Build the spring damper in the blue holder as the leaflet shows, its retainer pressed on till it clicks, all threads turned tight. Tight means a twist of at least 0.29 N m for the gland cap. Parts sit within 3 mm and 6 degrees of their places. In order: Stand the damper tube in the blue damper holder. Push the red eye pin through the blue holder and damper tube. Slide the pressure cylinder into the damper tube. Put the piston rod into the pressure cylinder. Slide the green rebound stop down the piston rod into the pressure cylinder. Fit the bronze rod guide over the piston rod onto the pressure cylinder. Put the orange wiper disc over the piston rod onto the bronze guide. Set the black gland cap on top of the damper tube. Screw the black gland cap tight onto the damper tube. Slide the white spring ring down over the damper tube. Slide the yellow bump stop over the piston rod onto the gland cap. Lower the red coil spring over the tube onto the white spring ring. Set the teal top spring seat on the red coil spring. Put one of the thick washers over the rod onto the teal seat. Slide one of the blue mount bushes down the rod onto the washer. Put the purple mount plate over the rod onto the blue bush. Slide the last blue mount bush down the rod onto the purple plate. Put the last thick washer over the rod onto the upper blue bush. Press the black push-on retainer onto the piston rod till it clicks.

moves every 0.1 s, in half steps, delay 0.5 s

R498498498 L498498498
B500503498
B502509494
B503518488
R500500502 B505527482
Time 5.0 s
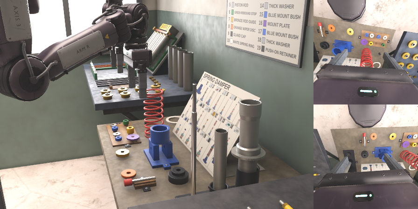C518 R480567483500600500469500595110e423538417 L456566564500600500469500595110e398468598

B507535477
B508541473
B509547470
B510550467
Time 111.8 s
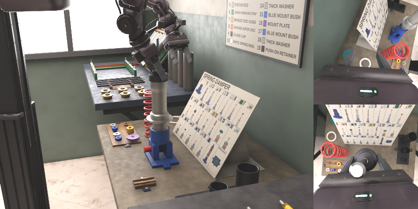C518 R498566526545588513526500404068e472476446 L526571613530581449414500450066e439476658

R498498498500496500500
R498500500500474500500
R498500500500450500500e485464446
R498498500500432500500e480448435
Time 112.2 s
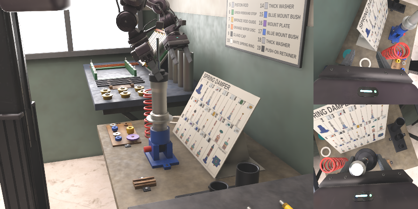C518 R497566526547588501502500400079e475481455 L526571612530581449414500450066e439476658

R496496500500420500500
R494496502502410500500
R496498502502404502500
R496498502502400500500e487464476
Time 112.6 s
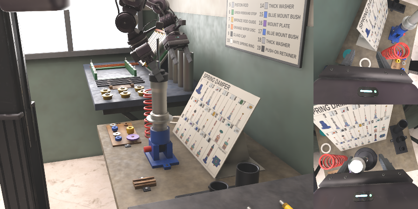C518 R497567526546588509521499402079e473477449 L526571613530581449414500450066e439476658

R496498504502400500500
R496498502502400500500
R494498500502402500500
R492498498500402500500
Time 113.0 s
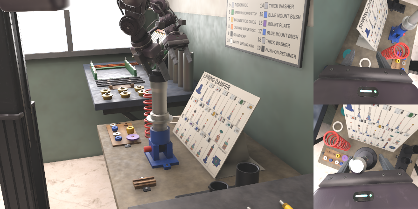C518 R497566526530589535577499436079e467468436 L525571612530581449414500450066e439476658

R492498496500402500500
R494498496500404500500
R494498498500406500500
R494498498500420500500
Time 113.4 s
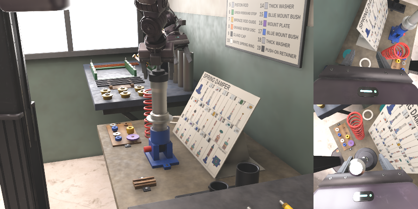C518 R496566527497588547600499508079e469462439 L526571612530581449414500450066e439476658

R494496496500438500477
R496498494500462500500
R498498496500486500500
R496500496
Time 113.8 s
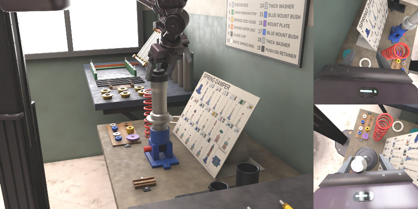C518 R496566527466588532568499573079e478455458 L526571612530581449414500450066e439476658

R496500496500500500500
hold
hold
hold
